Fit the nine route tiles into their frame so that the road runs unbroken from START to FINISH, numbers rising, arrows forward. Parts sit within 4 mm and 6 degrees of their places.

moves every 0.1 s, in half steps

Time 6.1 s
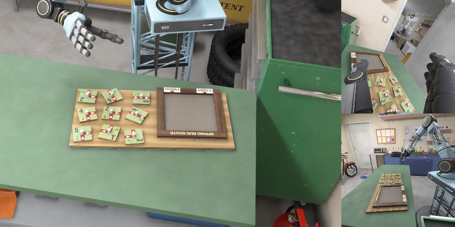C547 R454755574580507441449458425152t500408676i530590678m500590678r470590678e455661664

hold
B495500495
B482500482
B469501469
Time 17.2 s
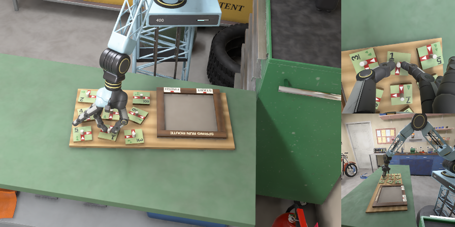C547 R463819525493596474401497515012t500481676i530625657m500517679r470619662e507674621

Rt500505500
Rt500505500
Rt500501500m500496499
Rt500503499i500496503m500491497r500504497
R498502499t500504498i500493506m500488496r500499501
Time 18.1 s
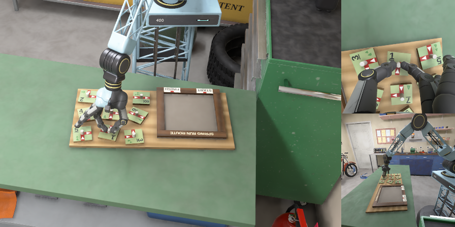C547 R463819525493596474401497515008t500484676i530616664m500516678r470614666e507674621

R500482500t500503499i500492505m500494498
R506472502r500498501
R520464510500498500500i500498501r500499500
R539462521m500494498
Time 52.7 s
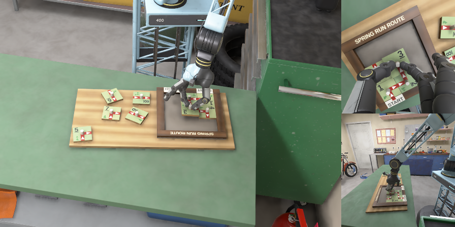C547 R542812556484596477412497547008t500482676i530596676m500514678r470596676e579667654

Ri500511494r500511494
R499502502i500510495m500495498r500510494
hold
R500500500i500504497r500505497
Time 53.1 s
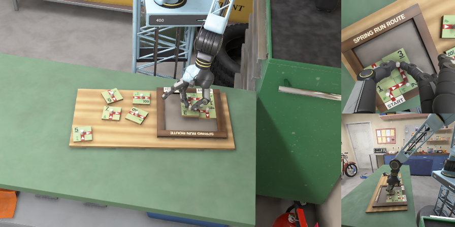C547 R542813557484596477411497546009t500482676i530608670m500514679r470607670e579668654

hold
Ri500502498
hold
hold
R497502501501500498500
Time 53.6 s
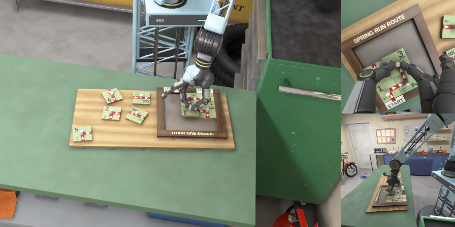C547 R542813557484596477411497546009t500482676i530610668m500514679r470610668e579668654

hold
R497502501501500498500
R499504502501500498500
R499508502501500498500
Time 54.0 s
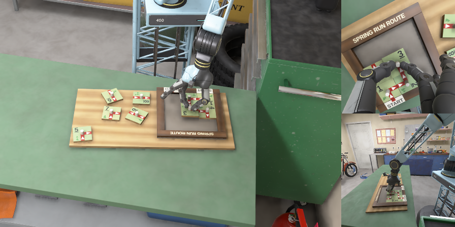C547 R541814557486596478411498546009t500482676i530610668m500514679r470610668e578667653

R497510501
R500510500
R502510501
R502508501
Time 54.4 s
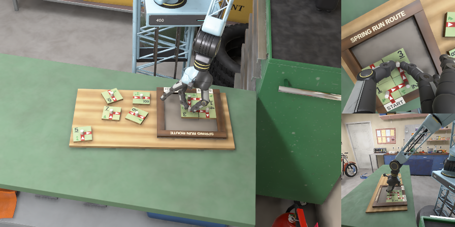C547 R541816557486596478411498546009t500482676i530610668m500514679r470610668e577668652

R503506503
R503504503
R503504503
hold
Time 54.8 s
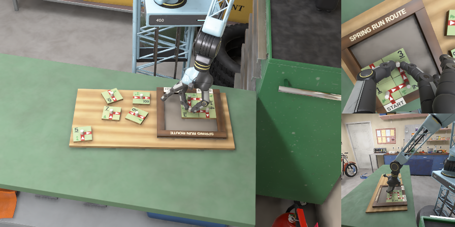C547 R542817557486596478411498546009t500482676i530610668m500514678r470610668e578668651

hold
Rt500504499i500499501m500494498r500499501
Ri500497502m500493497r500497502
Rt500505498i500494504m500492497r500494503
Ri500493504m500491497r500494503
Rt500504498i500495503m500493497
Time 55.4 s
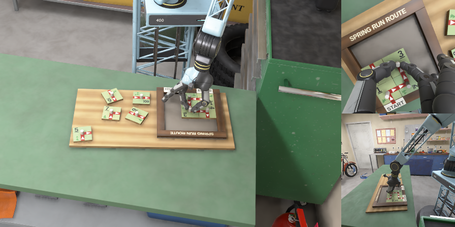C547 R542817558486596478411498546008t500482675i530604672m500514678r470604671e577668651

R500500500t500501499i500501499m500498499r500502499
Rt500499500i500505497m500501500r500504498
R500496500r500504498
R500492500t500499500m500501500
R500484500t500498500m500501500
